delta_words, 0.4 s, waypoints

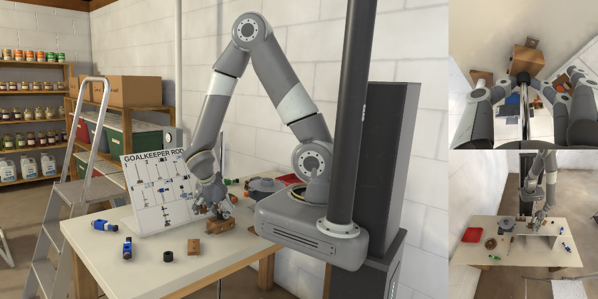R -3 479 1088, 26 86 45, -82 -5 57, 23, tips 0 -24 176, 30 94 177, 0 23 178, -30 94 177. Base. Camera 546, 1 22 98, 100 -2 0

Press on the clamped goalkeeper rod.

R down 4 near 1 tipaway 0 close 14t500504499i500500500m500494498r500500500 B500500500
